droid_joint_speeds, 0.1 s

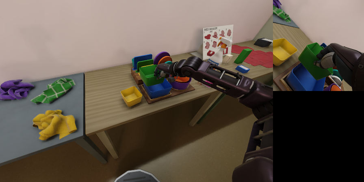R joints 83 62 -79 107 68 -42 25, 569 -176 176, 29 16 -94, 83 46 33, 0, tips 14 35 105, 18 47 106, 4 45 105, -11 41 102, -24 42 92. Torso joints 574. Base. Head -6 45. Camera 132 -12 518, 70 -7 -71, -11 -99 0

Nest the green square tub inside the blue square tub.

[0.27, 0.20, -0.26, -0.03, 0.26, 0.08, -0.23, 1.00, -0.012, -0.004, 0.008, 0.000, 0.000, 0.000, 0.000, 0.000, 0.000, 0.002, -0.023, -0.002, 0.000, 0.000, 0.000, -0.047, 0.000, 0.000, 0.00, 0.00, 0.00]
